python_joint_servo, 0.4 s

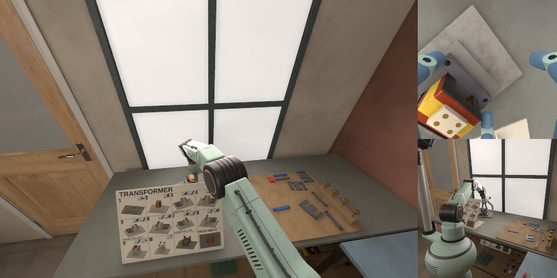R joints -20 62 49 -18 66 162, 665 170 76, 10 -24 -97, -71 -70 11, 108, tips 0 -62 146, 53 31 146, -54 31 146. Torso joints 321. Base. Camera 57 198 734, 84 -11 -53, -13 -99 0
arm.servo_j([-0.344, 1.081, 0.853, -0.314, 1.152, 2.819])
arm.gripper.move(0.108)
arm.move_thumb(0.000, -0.062, 0.146)
arm.move_index(0.053, 0.031, 0.146)
arm.move_middle(-0.054, 0.031, 0.146)
torso.move(0.321)
base.move(0.000, 0.000, 0.000)

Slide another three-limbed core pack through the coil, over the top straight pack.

arm.servo_j([-0.345, 1.060, 0.849, -0.311, 1.179, 2.811])
